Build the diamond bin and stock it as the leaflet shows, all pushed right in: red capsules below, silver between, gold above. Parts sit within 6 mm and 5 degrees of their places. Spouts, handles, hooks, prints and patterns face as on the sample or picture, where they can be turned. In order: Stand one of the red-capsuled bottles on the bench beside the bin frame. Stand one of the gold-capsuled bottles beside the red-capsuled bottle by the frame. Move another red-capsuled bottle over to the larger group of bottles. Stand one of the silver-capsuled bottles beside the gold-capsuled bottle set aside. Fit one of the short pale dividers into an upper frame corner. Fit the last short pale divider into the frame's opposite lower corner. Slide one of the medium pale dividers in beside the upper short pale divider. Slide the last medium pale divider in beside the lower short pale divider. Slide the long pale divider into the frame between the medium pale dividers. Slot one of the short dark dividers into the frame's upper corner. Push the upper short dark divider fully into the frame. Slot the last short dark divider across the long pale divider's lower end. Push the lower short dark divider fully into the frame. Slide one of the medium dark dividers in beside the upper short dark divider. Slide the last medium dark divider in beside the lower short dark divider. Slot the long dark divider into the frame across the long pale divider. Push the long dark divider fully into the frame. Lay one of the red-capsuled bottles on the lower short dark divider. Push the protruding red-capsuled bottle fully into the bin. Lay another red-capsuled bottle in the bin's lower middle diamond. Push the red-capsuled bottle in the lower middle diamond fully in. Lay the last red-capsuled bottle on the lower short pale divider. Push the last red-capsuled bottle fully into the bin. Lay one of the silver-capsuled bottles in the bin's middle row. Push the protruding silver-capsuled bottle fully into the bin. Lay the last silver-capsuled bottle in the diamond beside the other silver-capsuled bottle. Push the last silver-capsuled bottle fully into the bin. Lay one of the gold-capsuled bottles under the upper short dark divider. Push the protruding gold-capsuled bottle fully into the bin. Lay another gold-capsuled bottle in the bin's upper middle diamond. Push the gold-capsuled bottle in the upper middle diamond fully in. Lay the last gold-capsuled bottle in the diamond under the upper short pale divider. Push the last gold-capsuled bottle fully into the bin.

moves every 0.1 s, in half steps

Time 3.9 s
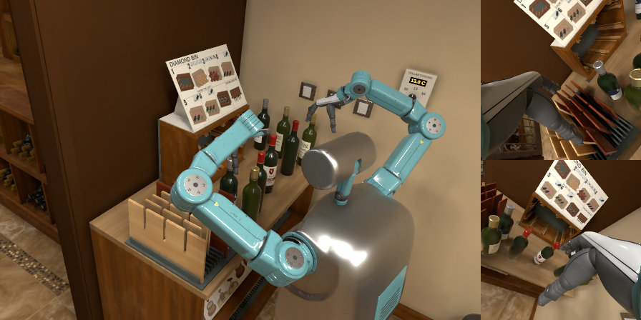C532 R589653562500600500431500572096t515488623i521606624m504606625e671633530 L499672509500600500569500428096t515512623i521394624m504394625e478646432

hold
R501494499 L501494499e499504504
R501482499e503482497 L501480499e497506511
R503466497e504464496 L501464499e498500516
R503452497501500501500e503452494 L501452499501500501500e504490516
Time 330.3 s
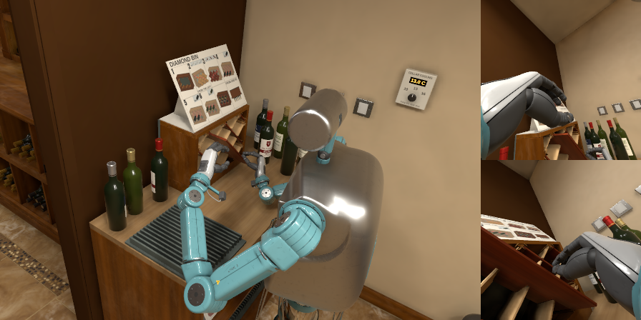C532 R524722610422492562552437557000t515543624i521551625m504549625e613716567 L500669515555527579520587456029t515475625i521431626m504431625e492712407

Rt501511496i499492497m500497498
R494502503t501502499i499497499m500501500
R484504507t500501499i499498499
R476504510t500501499
R473502515m500499500
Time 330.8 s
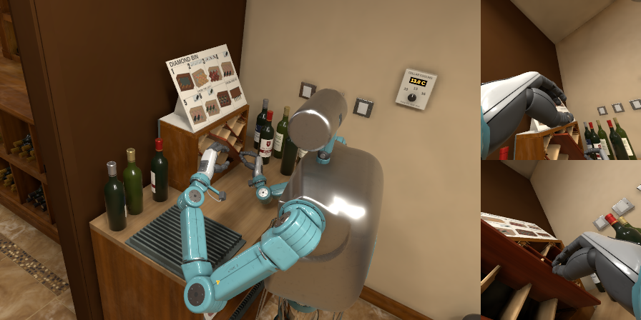C532 R520723611422491562552437557000t515542624i522551625m504550625e610717566 L500669515555527579520587456029t515475625i521431626m504431625e492712407

R470500518
R469500522
R467500524
R467500521
R469500519
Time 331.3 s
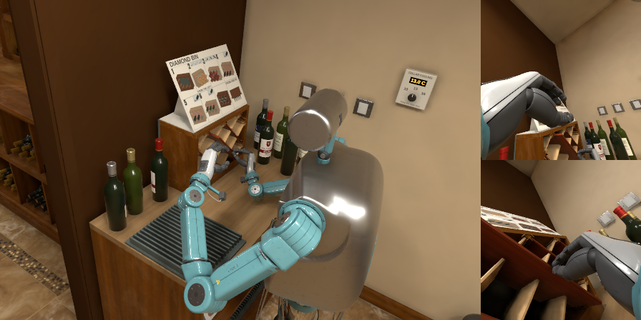C532 R512723617422491562552437557000t515541624i522551625m504549624e603719567 L500669515555527579520587456029t515475625i521431626m504431625e492712407

R469500519
R467500521
R467500521
R470500521e467496507
R471500519e467496507
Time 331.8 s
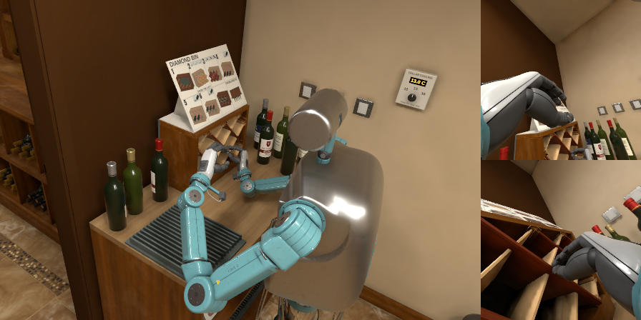C532 R504723622422491562552437557000t515541624i522551625m504548624e594720567 L500669515555527579520587456029t515475625i521431626m504431625e492712407

R473500518e470498504
R477502514
R486500508
Rt501506499i499496499
Rt502514496i499491497m500498499
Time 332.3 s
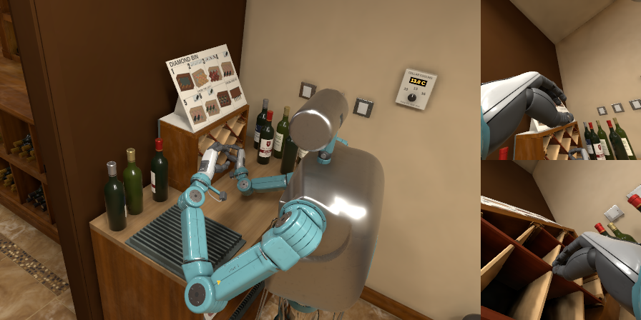C532 R501723624422491562553437557000t515542624i521551625m504548624e589719568 L500669515555527579520587456029t515475625i521431626m504431625e492712407

Rt503519493i498488495m500496498
R490500507
hold
Ri499488495
R499502501t503514494i500490496m501499499
R517504489t502493502i501510503m499517504
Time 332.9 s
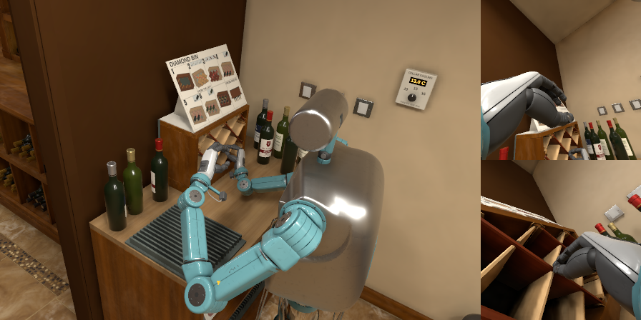C532 R501723624422491562552437557000t514544624i519551626m504549624e590719568 L500669515555527579520587456029t515475625i521431626m504431625e492712407

R537504475500498497500t501463503i502535503m499537504
R547506460504492490500t500451502i501549500m499547502
R539512457507484482500t500456499m501534499
R517518466510480476500i500524496m501521497
R500522475510478473500t501490498m501510498
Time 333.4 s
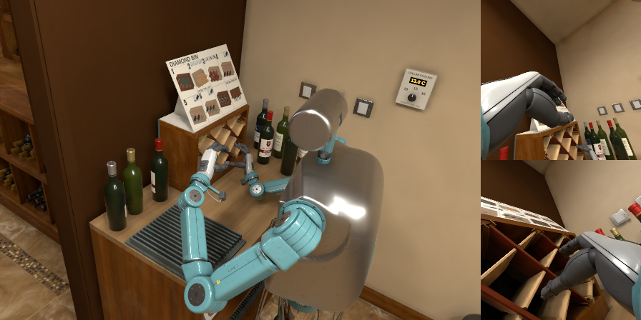C532 R509726615416499554538428558088t515495625i521598627m504597627e604717570 L500669515555527579520587456029t515475625i521431626m504431625e492712407

R493522476510476473500
R495522474510476473500m500502499
R493520476512476472500e518466530
R493520476512476472500
R492520477510476473500
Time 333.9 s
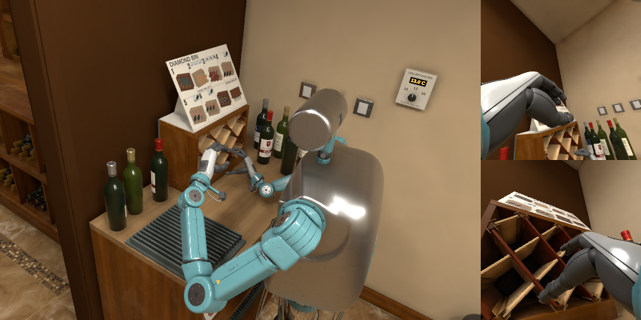C532 R507732607408517535505417555096t515492624i521602625m504602625e610708576 L500669515555527579520587456029t515475625i521431626m504431625e492712407

R492520474510476473500
R492520474512476472500
R490520476512476472500
R490520476510476473500
R490518476510476473500
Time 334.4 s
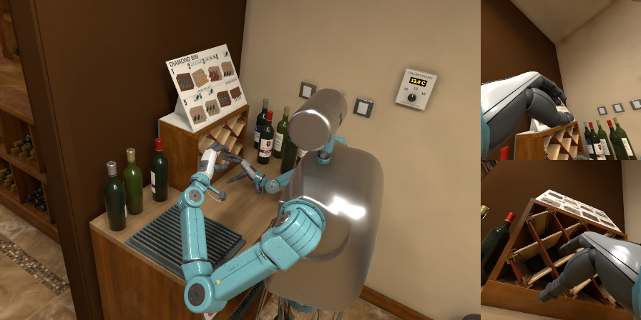C532 R505739600409538517472414543096t515492624i521602625m504602625e613700582 L500669515555527579520587456029t515475625i521431626m504431625e492712407

R492520474512476472500
R490520476512476472500
R490520476510476473500
R489518474510476473500
R489520474510476473500
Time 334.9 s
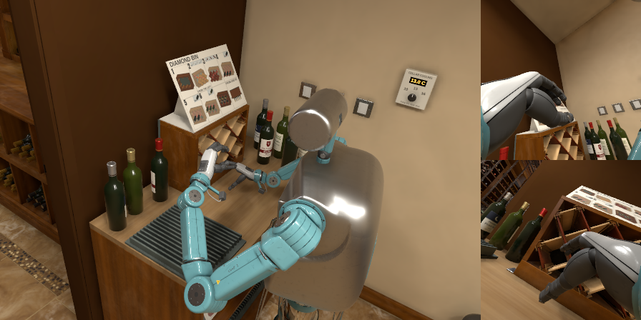C532 R503745592420559503443422525096t515492624i521602625m504602625e612693587 L500669515555527579520587456029t515475625i521431626m504431625e492712407

R489520474512476472500
R489520474512476472500
R490520476510476470500
R490518476509476472500
R495516480512478472500
